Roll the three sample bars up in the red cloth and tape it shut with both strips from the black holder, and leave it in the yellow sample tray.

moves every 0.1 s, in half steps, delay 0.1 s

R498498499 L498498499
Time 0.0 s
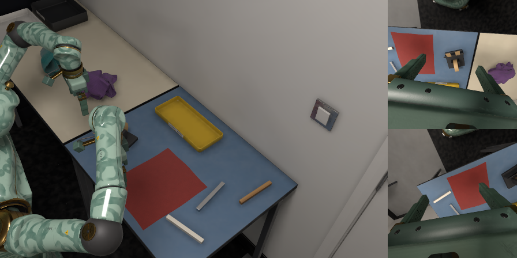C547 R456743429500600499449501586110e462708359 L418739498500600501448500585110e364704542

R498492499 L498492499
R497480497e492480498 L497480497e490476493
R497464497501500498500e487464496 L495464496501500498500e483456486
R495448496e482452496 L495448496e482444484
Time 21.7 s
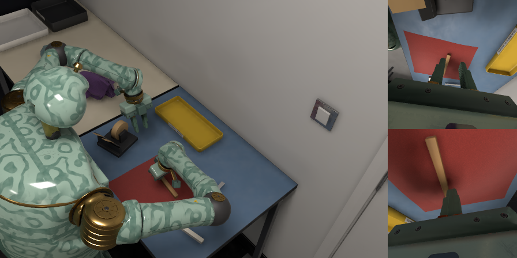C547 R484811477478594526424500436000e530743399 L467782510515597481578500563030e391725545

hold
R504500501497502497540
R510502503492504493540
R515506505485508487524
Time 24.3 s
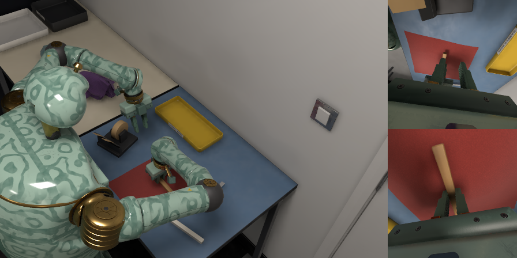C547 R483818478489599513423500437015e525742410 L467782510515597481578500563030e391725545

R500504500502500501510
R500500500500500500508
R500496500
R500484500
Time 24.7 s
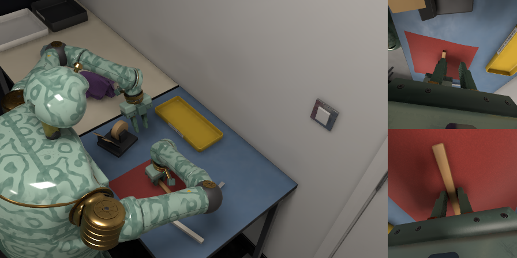C547 R483820478489599513423500436023e524744410 L467782509515597481578500563030e391725545

R501468496
R509450484
R517440468500496500505
R533452443500492500500
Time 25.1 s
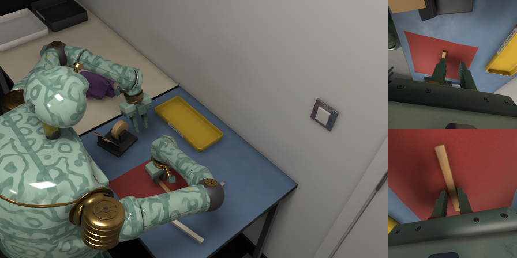C547 R484814477489599513423500436023e526740409 L467782510515597481578500563030e391725545

R546470422499490502507
R551482411499488502500
R552484410499488502503
R550484409500488500500
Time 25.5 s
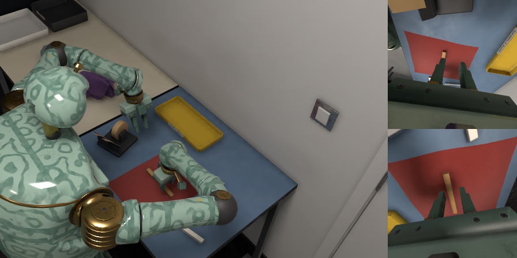C547 R493806462488598513428500431031e534734393 L467782509515597481578500563030e391725545

R550484409498488499503
R552484410497488501500
R552484410497488501503
R551484411500488500500
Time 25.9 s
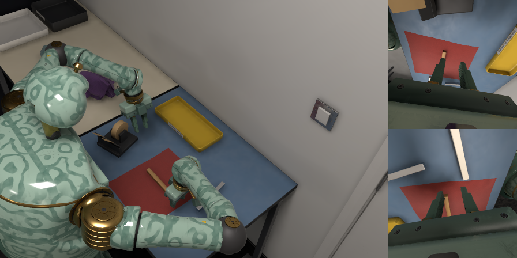C547 R504803444487598512434500425037e537731371 L467782509515597481578500563030e391725545

R545486418500488500500
R535490438497492501500
R524494459497494501500
R512498481
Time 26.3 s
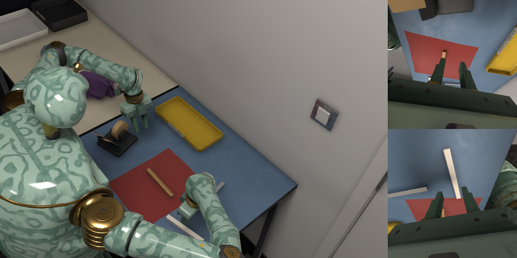C547 R513800427486598511440500420040e534728351 L467782509515597481578500563030e391725545

hold
hold
hold
R495510503
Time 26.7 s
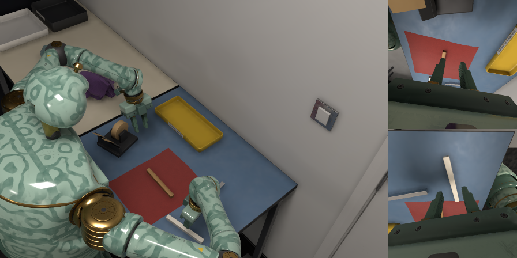C547 R515800425486598510441500419040e533727349 L467782509515597481578500563030e391725545

R492524506
R484546512
R477562518
R478566516501502498500
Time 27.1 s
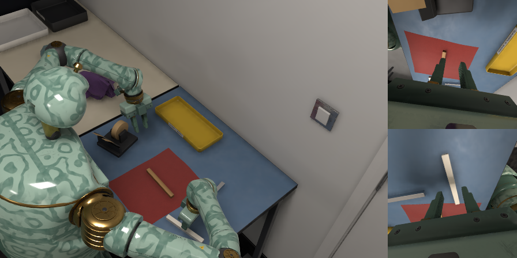C547 R513807427486598510441499419040e533730351 L467782509515597481578500563030e391725545

R486560510
R492546504e500518515
R497532501
R500516500
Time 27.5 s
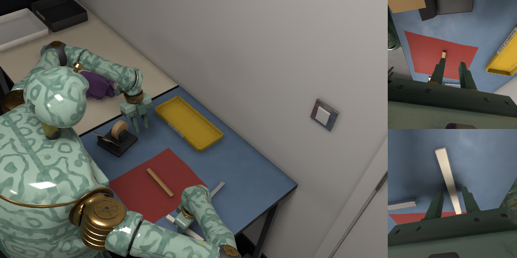C547 R510819429486599510440500420040e534737357 L467782509515597481578500563030e391725545

hold
hold
R498498499500500500460
hold
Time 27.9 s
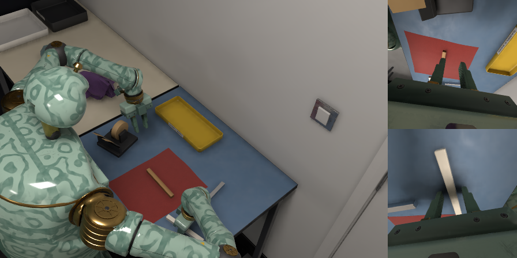C547 R510820429486599510440500420040e534737357 L467782509515597481578500563030e391725545

hold
hold
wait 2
R500482500
R496466505
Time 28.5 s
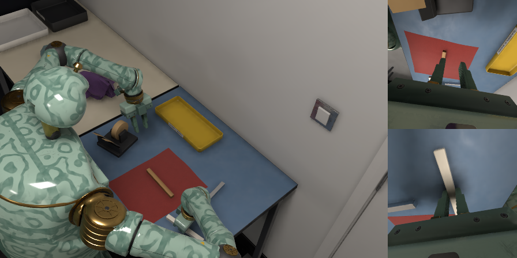C547 R510820429486599510440500420015e534737357 L467782509515597481578500563030e391725545

R479456527500504500500
R460456554500508500500
R445468575500512500500
R437484585500512500500
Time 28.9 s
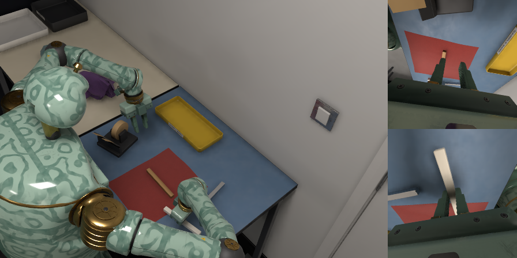C547 R506812434487599511438500422015e535735362 L467782509515597481578500563030e391725545

R435492586502512501500
R434492588503514499500
R434490588503514499500
R432490588502514501500
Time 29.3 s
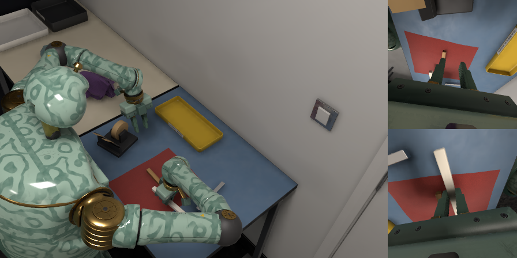C547 R492810452488599512430500428015e535736385 L467782509515597481578500563030e391725545

R435496584502514501500
R445504575501512498500
R464518547
R486528519502502501500
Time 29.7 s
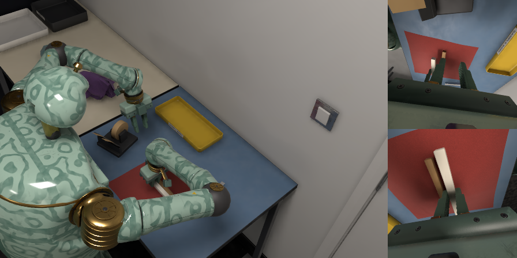C547 R478809470489599513424500435015e528738406 L467782510515597481578500563030e391725545

R497522501
hold
hold
hold
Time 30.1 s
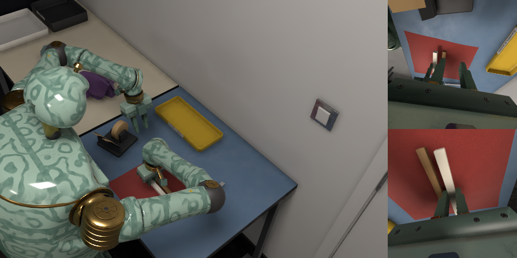C547 R476813472489598514423500436015e526741408 L467782509515597481578500563030e391725545

R500512500
R502524501
R500530500
R500528500
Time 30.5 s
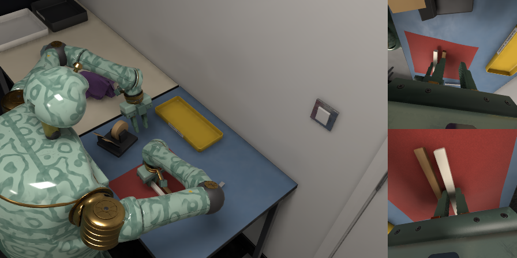C547 R476816473489598513423500436015e525743408 L467782509515597481578500563030e391725545

R499518497
R501506498501502498510
R500498500498502499508
R500496500498500499500
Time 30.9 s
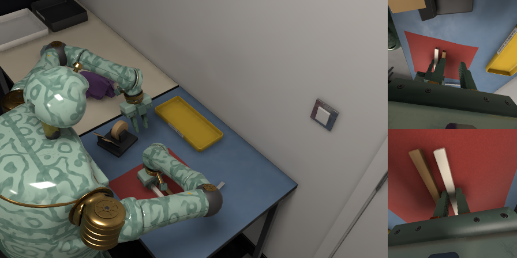C547 R476820473489598514423500436025e525745408 L467782509515597481578500563030e391725545

R500482500
R501466498
R509450499502508501500
R518444495502516501503
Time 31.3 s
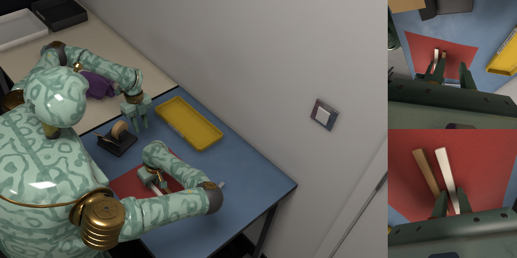C547 R476816473489599513423500436023e525743409 L467782510515597481578500563030e391725545

R534458492500526500500
R545478489500532500500
R550490487500536500500
R550490487500538500504
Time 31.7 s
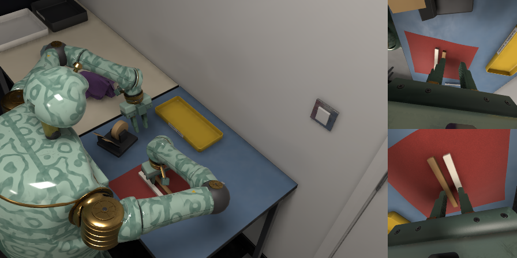C547 R483808471492598515413500450026e529736404 L467782509515597481578500563030e391725545

R550490487500538500500
R553490485500538500500
R553490485501538498500
R550490487501538498504
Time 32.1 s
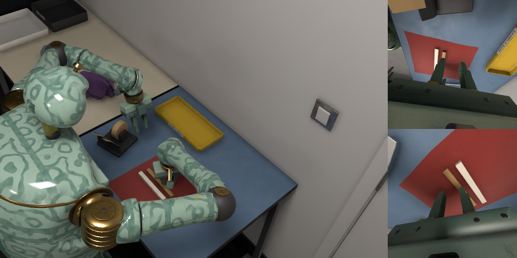C547 R494806469496598517403500476030e532734397 L467782510515597481578500563030e391725545

R549490486500538500500
R550490487500538500500
R552490487500538500500
R551490485500538500504
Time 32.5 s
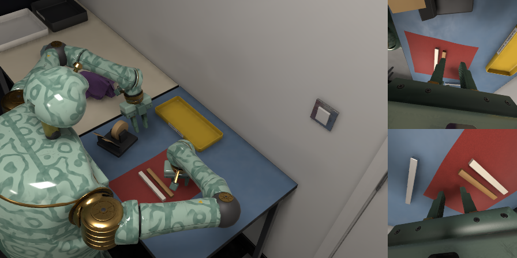C547 R505804466501598517400500504034e534731391 L467782510515597481578500563030e391725545

R551490485501538498500
R550490487501538498500
R552490487500538500500
R551490485500538500503
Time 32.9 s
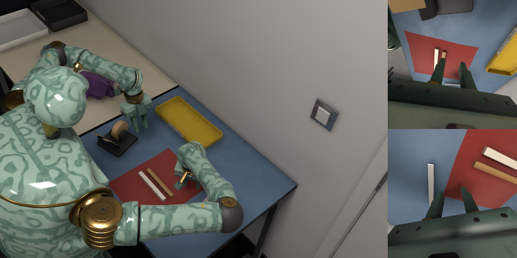C547 R516802463506598517405500532038e536729386 L467782509515597481578500563030e391725545

R551490485498538499500
R547490485498534499500
R535492490501526498500
R523496493501518498500
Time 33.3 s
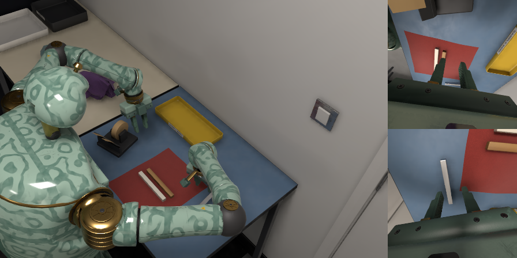C547 R527800460509599514417500556041e536726383 L467782509515597481578500563030e391725545

hold
R503498499500502500500
hold
hold
R503510503
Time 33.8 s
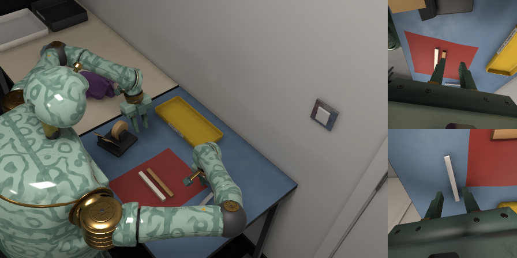C547 R531800459511599513422500563041e537726382 L467782510515597481578500563030e391725545

R508526509
R513550517
R518566523
R517570520
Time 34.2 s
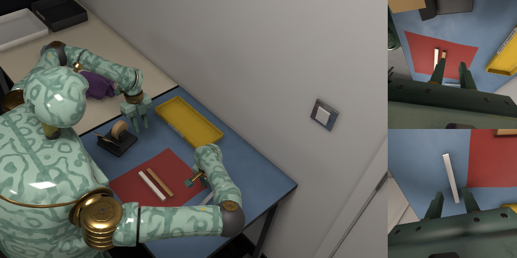C547 R532806461511599513422500563041e536729384 L467782509515597481578500563030e391725545

R512562514e490532524
R506548508
R501534503
R500516500
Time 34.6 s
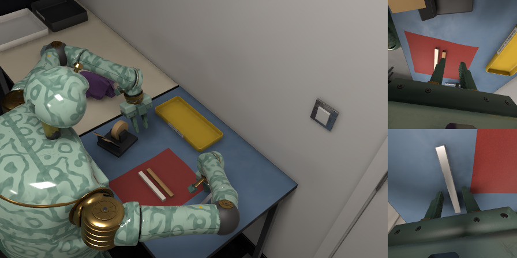C547 R535819465511599513422500563041e534737389 L467782509515597481578500563030e391725545

hold
hold
R499500497500502500460
hold
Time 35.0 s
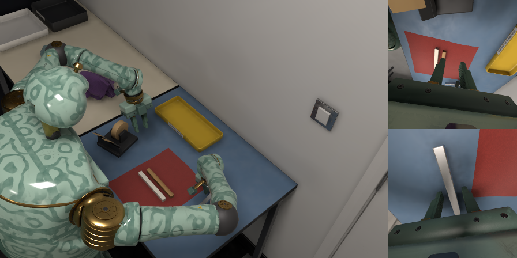C547 R535821465511599513422500563041e534738390 L467782509515597481578500563030e391725545

hold
hold
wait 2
R500482500
R496464501500498500500
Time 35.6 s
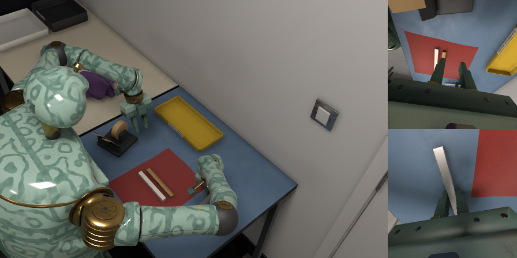C547 R535821465511599513423500563015e534738390 L467782509515597481578500563030e391725545

R480456502500490500500
R463460503500480500500
R449472503500470500500
R442484503500462500500
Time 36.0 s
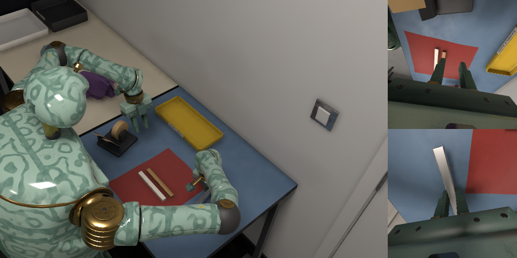C547 R531814465510598514418500558015e535734389 L467782509515597481578500563030e391725545

R436494503500460500500
R434496504499460502500
R434496504499460502500
R434494502500460500500
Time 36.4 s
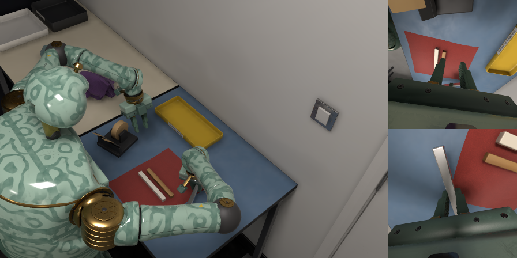C547 R518812466506598516405500532015e534734389 L467782509515597481578500563030e391725545

R434494502500462500500
R434496502499462502500
R436496503499460502500
R436494503500460500500
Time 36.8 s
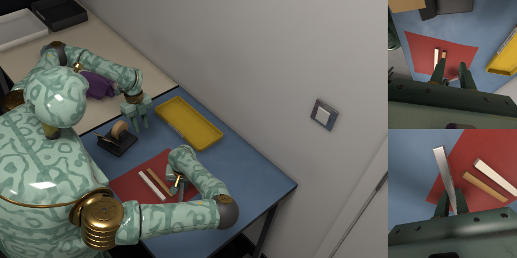C547 R504811466501598517400500504015e533735393 L467782509515597481578500563030e391725545

R434494502500460500500
R435494500500462500500
R434494502499462502500
R436496503499460502500
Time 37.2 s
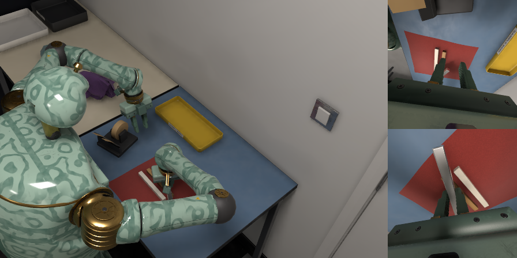C547 R490810467496598517403500475015e532736398 L467782509515597481578500563030e391725545

R436496503500460500500
R437496501500462500500
R441500500500464500500
R452506499499468502500
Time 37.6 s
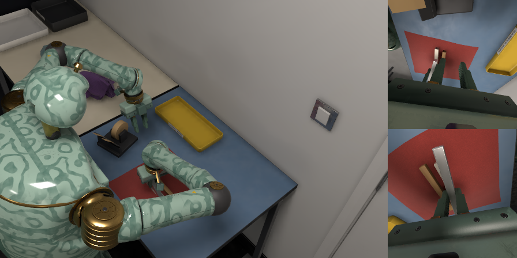C547 R477809467491598515414500449015e529737405 L467782510515597481578500563030e391725545

R470520501499480502500
R485528500
R494522498
hold
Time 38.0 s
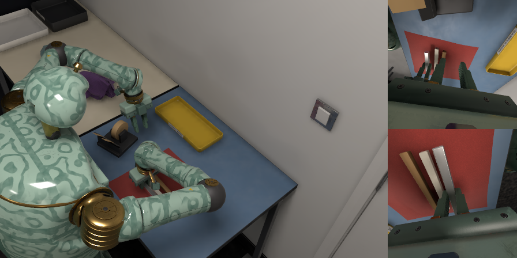C547 R470813467488598513423499436015e526740409 L467782510515597481578500563030e391725545

hold
hold
R502510501501500498500
R502522501
R500530500
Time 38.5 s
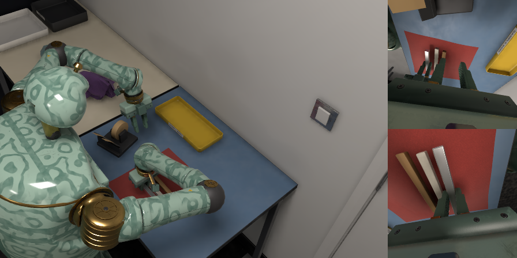C547 R470815467489598514423500436015e526742409 L467782509515597481578500563030e391725545

R502526501
R500516500
R500506500501502498510
R501500498501502498508
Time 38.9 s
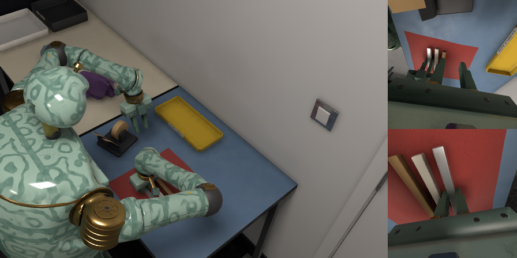C547 R470820468489598514423500436015e524745409 L467782510515597481578500563030e391725545

R501496498500500500500
R500484500
R501470503
R515456511497500497500
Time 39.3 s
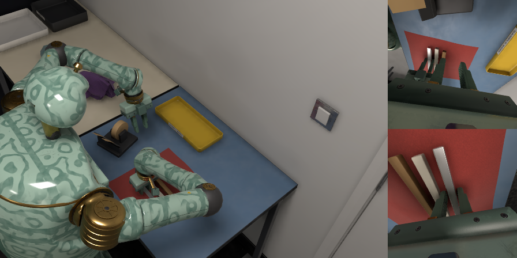C547 R470819468489598514423501436023e525745409 L467782509515597481578500563030e391725545

R529448520494500494500
R535458522492500493500
R528476517493500496540
R516490509497500497540
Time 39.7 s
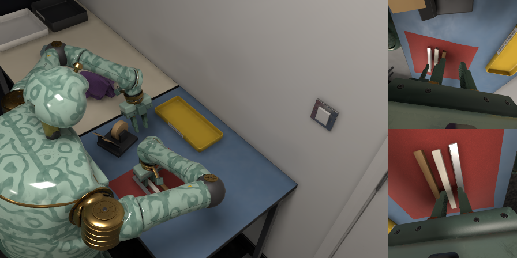C547 R475810471493599510423501436023e526736411 L467782510515597481578500563030e391725545

R505496504499500497540
R500500500500500500540
R498500499500500500536
hold
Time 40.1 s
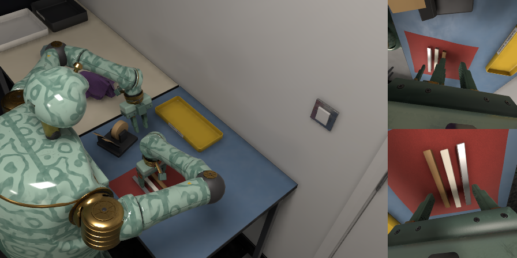C547 R477809472494599508423501436097e525735412 L467782509515597481578500563030e391725545

hold
hold
R501510498
R501520498
R501534496499502502500
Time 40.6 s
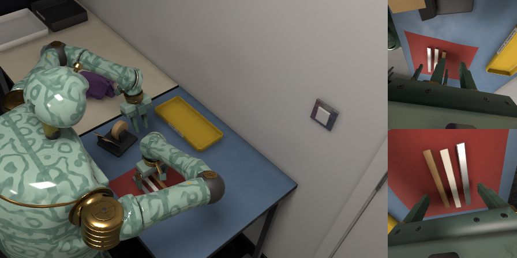C547 R477810472494599508423501436104e525736412 L467782509515597481578500563030e391725545

R501542496
R499538497
R498526499
R500512500
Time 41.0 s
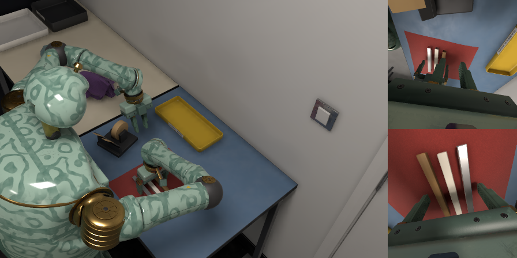C547 R477818472493599508422500437104e524741412 L467782509515597481578500563030e391725545

hold
hold
R498500499500500500460
R498500499500500500460
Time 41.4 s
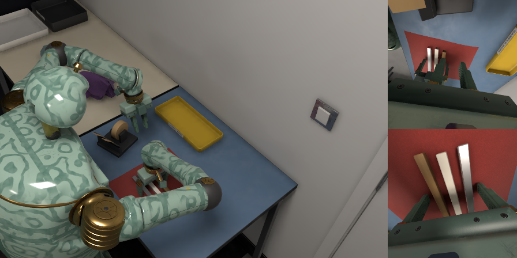C547 R477819472493599508422500437104e524742412 L467782509515597481578500563030e391725545

R500500500500500500460
R501498498500500500480
hold
hold
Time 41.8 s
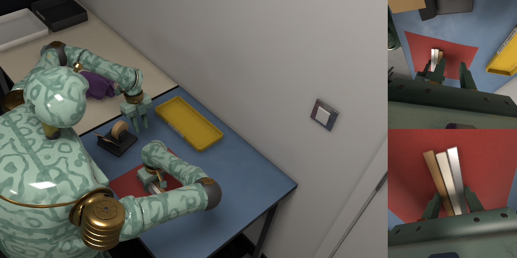C547 R477820472493599508422500437048e524742412 L467782510515597481578500563030e391725545

hold
hold
R500498500500500500510
hold
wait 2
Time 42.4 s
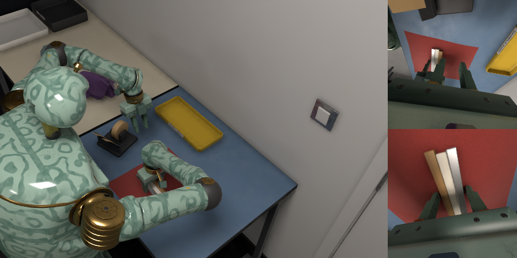C547 R477819472493599508422500437057e524742412 L467782509515597481578500563030e391725545

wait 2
R498490499 L496502492
R498474499 L493508483502500501500
R500462500 L484520465504500501497
R500460500 L473534445504500501500
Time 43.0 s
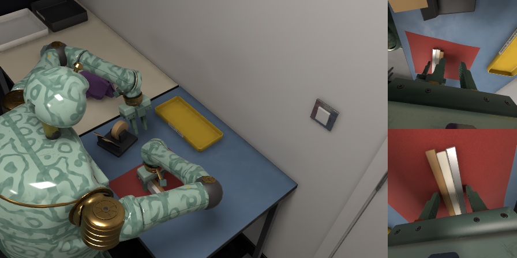C547 R477816472493599508422500437057e524741412 L466784507515597482577500563030e391726545

R496468492500500500497 L468542431505498504500
R491482482 L466544424505498504500
R484494465501500498491 L464546421505500504500
R476498444 L462548421505500504500
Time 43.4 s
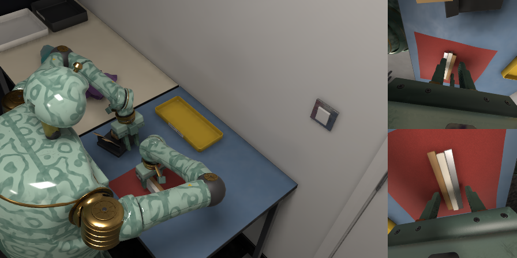C547 R476811469493599508422500437045e526736411 L459793493513598486577499564027e394730544

R469498427503500499489 L462548421508500502497
R463496419503500499500 L463546419508500502500
R462496416501500496491 L464546421505498504500
R465496419 L465544426505498504500
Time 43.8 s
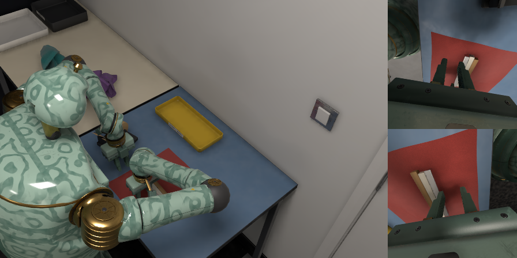C547 R469810454495599510422502437025e528736406 L451803476511599491577497564024e404737541

R471496434501500498497 L471538438
R479498455 L480526456504500501500
R487498475 L487514475
hold
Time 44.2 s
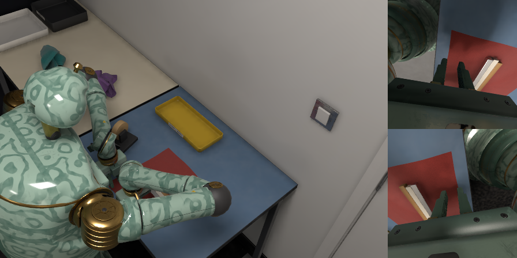C547 R464810442496599511422504437022e529736404 L446810464510599494576496564024e414745535

R499500497 L499500497
hold
hold
hold
R500512500 L500512500
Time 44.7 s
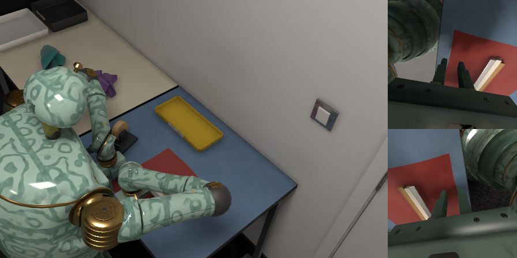C547 R464810441496599510422504437022e529736404 L446810464510599494576496564024e415745534

R502526501 L500526500
R502536501 L500536500499500502500
R502538501 L500538500
R501534498 L500534500
